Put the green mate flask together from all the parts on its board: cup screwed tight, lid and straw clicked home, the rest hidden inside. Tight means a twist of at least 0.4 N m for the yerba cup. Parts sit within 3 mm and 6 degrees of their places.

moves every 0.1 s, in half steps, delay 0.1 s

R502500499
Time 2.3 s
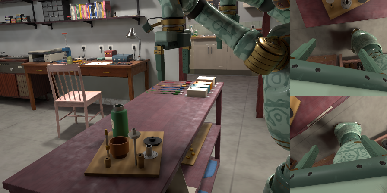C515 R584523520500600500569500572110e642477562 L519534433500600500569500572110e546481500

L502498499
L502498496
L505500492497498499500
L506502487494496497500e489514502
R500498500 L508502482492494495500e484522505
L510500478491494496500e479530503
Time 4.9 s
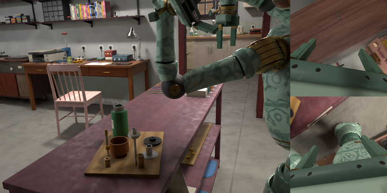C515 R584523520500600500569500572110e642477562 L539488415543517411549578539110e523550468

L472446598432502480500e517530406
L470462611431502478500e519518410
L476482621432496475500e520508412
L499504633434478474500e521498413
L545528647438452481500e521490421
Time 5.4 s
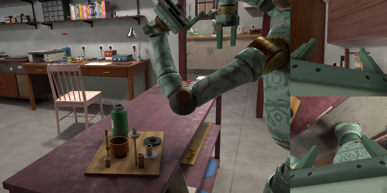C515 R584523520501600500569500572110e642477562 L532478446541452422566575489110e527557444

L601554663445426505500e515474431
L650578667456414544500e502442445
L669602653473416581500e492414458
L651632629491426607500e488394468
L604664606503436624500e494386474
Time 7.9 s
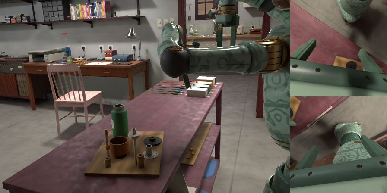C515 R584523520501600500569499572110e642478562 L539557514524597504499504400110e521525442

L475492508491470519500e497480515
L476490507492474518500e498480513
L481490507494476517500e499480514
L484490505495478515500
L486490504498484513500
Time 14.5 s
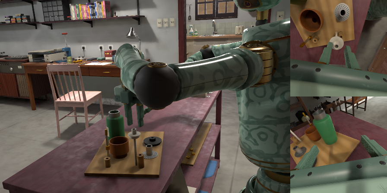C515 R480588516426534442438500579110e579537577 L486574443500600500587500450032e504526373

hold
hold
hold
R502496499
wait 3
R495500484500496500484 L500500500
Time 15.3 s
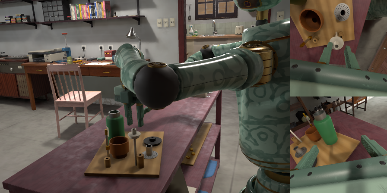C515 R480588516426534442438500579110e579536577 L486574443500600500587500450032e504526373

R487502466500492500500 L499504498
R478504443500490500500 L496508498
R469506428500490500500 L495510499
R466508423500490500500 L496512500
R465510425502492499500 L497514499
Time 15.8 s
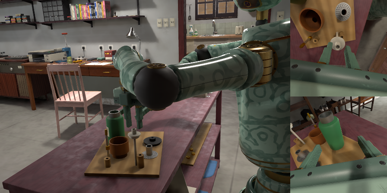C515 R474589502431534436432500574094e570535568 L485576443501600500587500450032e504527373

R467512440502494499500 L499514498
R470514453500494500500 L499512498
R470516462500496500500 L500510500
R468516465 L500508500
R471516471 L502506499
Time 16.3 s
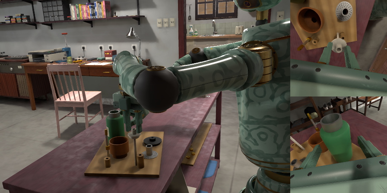C515 R465593488434534433428500570094e560536549 L484579443500600500587500450032e504528373

R478512474 L502506499
R487506487
hold
hold
R500498500500500500470 L503498501500500500481
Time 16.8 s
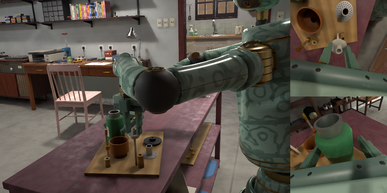C515 R461595484434534433429500570094e557540539 L484581443500600500587500450032e504528373

hold
R502498499
L500498500
hold
hold
hold
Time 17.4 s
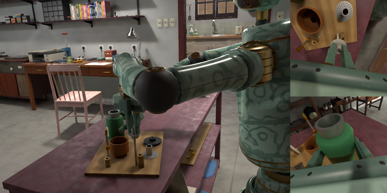C515 R461595484434534433429500570069e557540539 L484580443501600500587500450015e504528373

R501494502 L502482499501498502500
R501492506 L500462500499494503500
R502492515 L500436500498494501500
R502496522 L499418505500494500500
R500496528 L492418526500492500500
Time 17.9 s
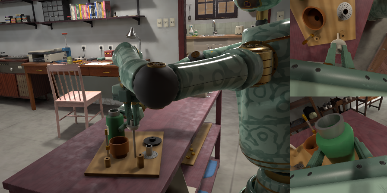C515 R461594486434534433429500570069e557539540 L484570443500600500588500453015e504526374

R499496531 L482428548500492500500
R499498533 L472440567499494498500e464466572
R499498531 L470446578498494501500e465462583
R500498523e506508510 L470450583499494503500e470464587
R500500516e505512509 L469454586501494502500
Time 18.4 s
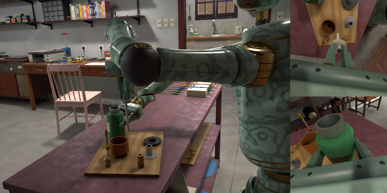C515 R461594494434534433428500570069e558539543 L478553459500600500591500459015e496517389

R501504509e503512505 L467460587500494500500
R501506502 L466462588500494500500
L466464588501492502500
L465470590502492503500
L463480591501494502500
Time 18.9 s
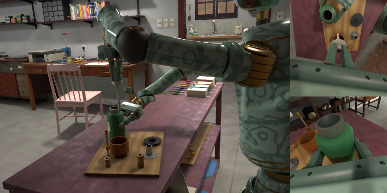C515 R461595496434534433429500570069e559541544 L469542482501600500594499465015e492508414

L466490585501494502500
L477506560501494502500
L486520531501494502500
L493518511
hold
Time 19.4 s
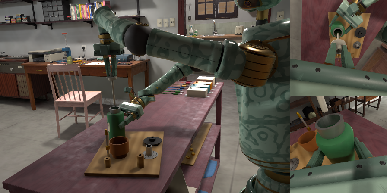C515 R461595496434534433429500570069e559541544 L462542498501600500596499471015e495506437

L500500500501500502500
hold
hold
L502504496
L504514495
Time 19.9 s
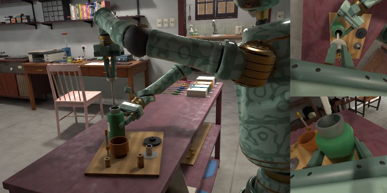C515 R461595496434534433429500570069e559541545 L462543498500600500596500471015e495507437

L502536496
L501562497
L502586499
L503596498
L503584498
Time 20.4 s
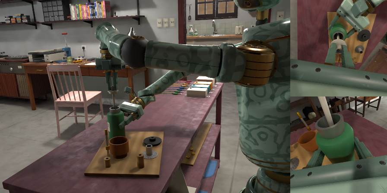C515 R461595496434534433429500570069e559541545 L462559498500600500596500471015e493515434

L502564499
L502540499
L502526499
L502518499
L502516499
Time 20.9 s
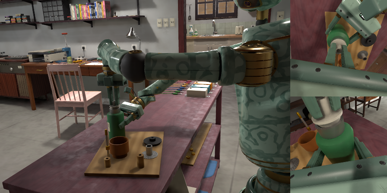C515 R461595496434534433429500570069e559541545 L462572497500600500596500471015e492525432

L500510500
hold
hold
L500502500500500500517
hold
hold
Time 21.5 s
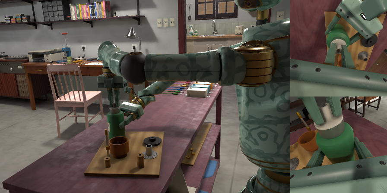C515 R461595496434534433429500570069e559541544 L462574497500600500596500471030e492526432

hold
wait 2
L500482500500498500500
L501468497500496500500
L505476481500496500500
L507494461500496500500
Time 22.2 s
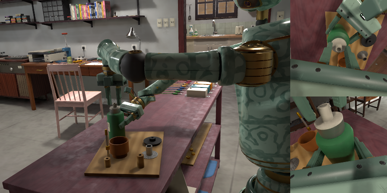C515 R461595496434534433429500570069e559541545 L462571497500600500596500472032e492525432

L509520437500496500500
L515538419500496500540
L517548411500496500540
L515552412499496498540
L514556413499496498518
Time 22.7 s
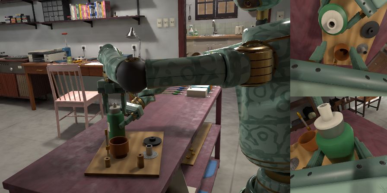C515 R461595496434534433429500570069e559541545 L465577480499600501597501476072e491529412

L513554420499494498500
L510546443
L507534468500496500500
L504518486
hold
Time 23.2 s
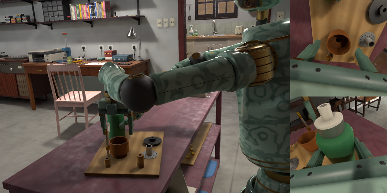C515 R461595496434534433429500570069e559541545 L468590463500600500598500480090e494536395

hold
hold
L501512497
L501528497
L501542497
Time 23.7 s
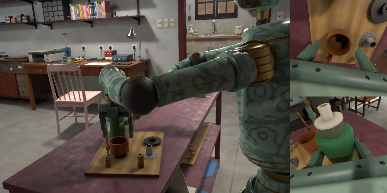C515 R461595496434534433429500570069e559541545 L468593462500600500598500480090e495537395

L500546500
L502538499
L502524499
L500512500
hold
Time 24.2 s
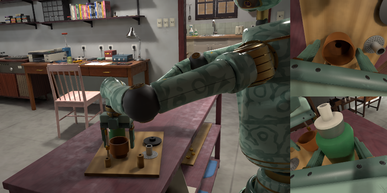C515 R461595496434534433429500570069e559541545 L468603462500600500598500480090e495542395

hold
L502498499500500500476
hold
hold
hold
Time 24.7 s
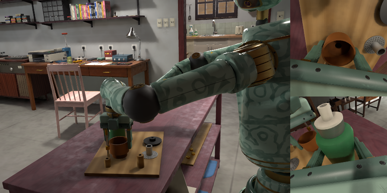C515 R461595496434534433429500570069e559541545 L468603462500600500598500480072e495542395

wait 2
L500480500500488500500
L499458503500474500500
L498428508500470500500
L496406514500470500500
L495396526498470501500
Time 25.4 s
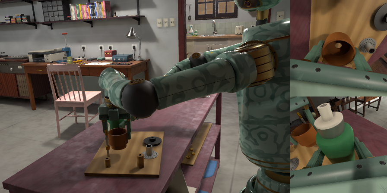C515 R461595495434534433429500570069e559541545 L467591463500600501600500498072e495539395

L495398538498470501500
L491404552498470501500
L490412562500470500500
L488424574500470500500
L487436584501470502500
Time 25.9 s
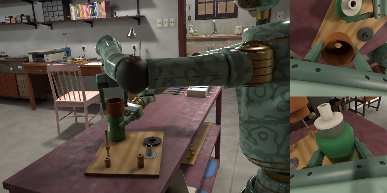C515 R461595495434534433429500570069e559541545 L466566476500600501596500526072e491527407

L485456592499470503500
L486478590499470503500
L490506566501470502500
L495524535501472502500
L498522513501482502500
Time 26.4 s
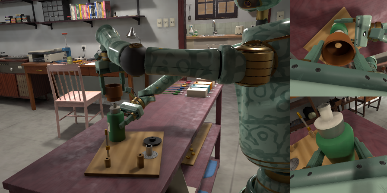C515 R461595496434534433429500570069e559541544 L463559497500600500585500553072e492520431

hold
hold
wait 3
L501504497
L502510496
L501520497
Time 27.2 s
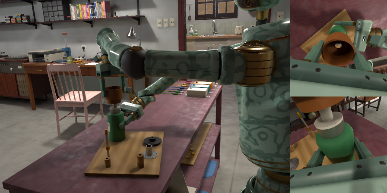C515 R461595495434534433429500570069e559541545 L462561497499600501582500557072e492523433

L502528499
L502524499
L500514500
L500510500
L502510499
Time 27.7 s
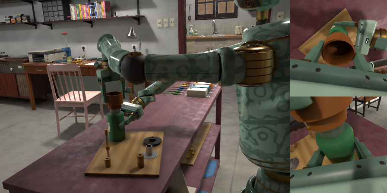C515 R461595495434534433429500570069e559541545 L462567497499600501582500557072e492527432

L502506499
hold
hold
L500504500501500502500
L500508500502508503500
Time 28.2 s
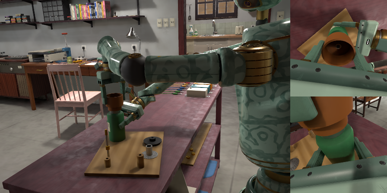C515 R461595496434534433429500570069e559541545 L462569497499600501582500557072e492528432

L500506500504546502500
L500506500501586502500
L500506500501606502500
L500506500501610502500
L498506501501610502500
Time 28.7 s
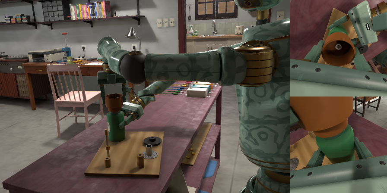C515 R461595495434534433429499570069e559541544 L462569497499600502600501498072e491526430

L498506501501610502500
L500506500501610502500
L500506500502610503500
L500506500503610501500
L498504501503610501500
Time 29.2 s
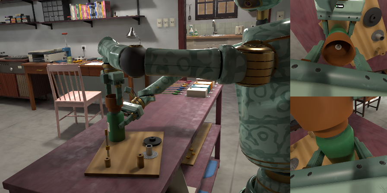C515 R461595495434534433429499570069e559541544 L462569497499600501551501414072e492521430

L499504503503610501500
L501504502503610501500
L501504502504612500500
L501504502503610498500
L501504502503610498500
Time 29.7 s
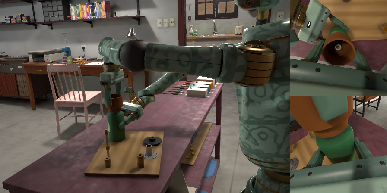C515 R461595496434534433429500570069e559541544 L462569497498600501453499411072e492517430

L501504502502610496500
L501504502502610496500
L501504502501610497500
L503504501501612497500
L503504501500612496500
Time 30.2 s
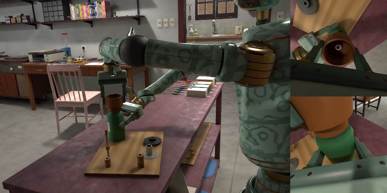C515 R461595496434534433429500570069e559541544 L462569497496600501400497493072e492514430

L503504501500610496500
L503504501498610497500e500502504
L502504499498610497500
L502504499498610497500
L503504498496610498500
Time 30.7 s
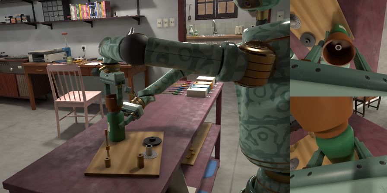C515 R461595496434534433429500570069e559541545 L462570497497600503442496581072e492513430

L503502498496610498500
L503502498496610498500
L502502496496602500500
L501502497496562500500
L501502497496522500500
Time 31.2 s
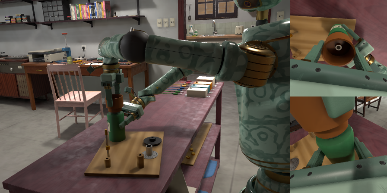C515 R461595495434534433428500570069e559541545 L462570497498600504533497594072e493511430

hold
hold
L501502497496500500511
hold
hold
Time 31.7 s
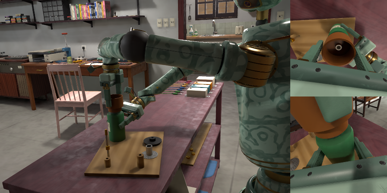C515 R461595495434534433429500570069e559541545 L462570497498600503537498593083e493511430

hold
L500498500498492501500
L500498500498456501500
L500500500500416500500
L500500500501398502500
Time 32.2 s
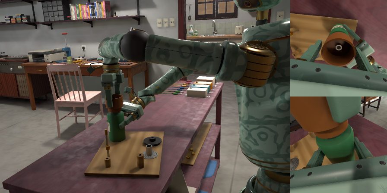C515 R461595495434534433429500570069e559541545 L462570497498600501516499599083e493511431

L502500499500396500500
L502500499500396500500
L500500500500396500500
L500498500501396502500
L500498500501394502500
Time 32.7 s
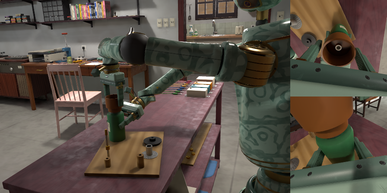C515 R461595495434534433429500570069e559541545 L462570497498600502427498568083e493513431

L502500499500394500500
L502500499500394500500
L501498502500396500500
L501498502500396500500
L500500500500396500500
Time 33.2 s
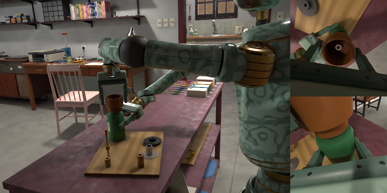C515 R461595495434534433429500570069e559541545 L462570497499600502403499477083e492515430

L502500499500396500500e497516499
L502500499500394500500
L500500500498396501500
L500500500498396501500
L501498502500396500500
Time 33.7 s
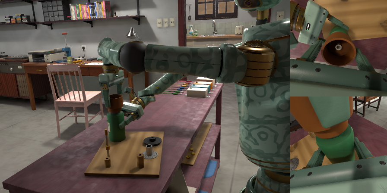C515 R461595495434534433429500570069e559541544 L462570497498600502465501406083e492518430

L500498500501396502500
L500500500500394500500
L502498499500394500500
L502500499500396500500
L500500500500396500500
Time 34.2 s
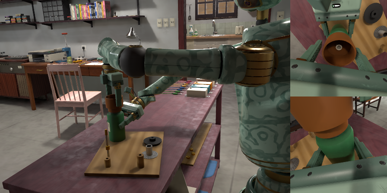C515 R461595495434534433429500570069e559541544 L462570497498600502559503419083e491521430

L500498500500396500500
L501500502500396500500
L500500500500402500500e499522503
L502500499500438500500
hold
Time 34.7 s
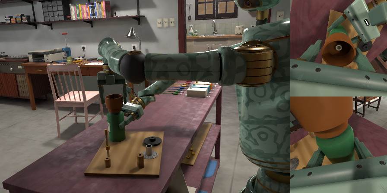C515 R461595495434534433429500570069e559541545 L462570497498600502600502498083e491525430

L500498500
L500498500500502500484
hold
L502500499500500500500
hold
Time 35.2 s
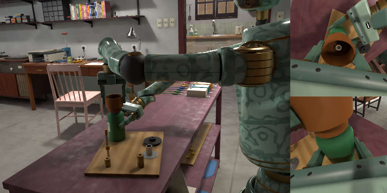C515 R461595496434534433429500570069e559541545 L462570497498600502600502502071e491526430

L500500500500502500500
L500502500500516500494
L502504499500536500500
L502504499500568500500
L500504500500596500500
L499504498500608500500
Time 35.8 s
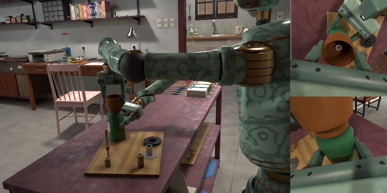C515 R461595496434534433429500570069e559541545 L462570497498600502594503465071e491525430

L499504498498612501500
L499504498498612501500
L499504498500610500500
L497504499500612500500
L498504501498612501500
